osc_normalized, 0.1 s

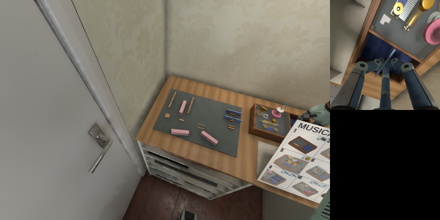R 584 -249 74, -2 1 -100, 100 1 -2, 1, tips 0 -9 147, 6 6 146, -6 6 145. Base. Camera 40 236 698, 54 20 -82, 36 -93 0

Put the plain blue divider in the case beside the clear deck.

[0.000, 0.000, 0.000, 0.000, 0.000, 0.000, 1.00, 0.000, 0.000, 0.000, 0.000, 0.000, 0.000, 0.000, 0.000, 0.000, 0.000, 0.000, 0.000]
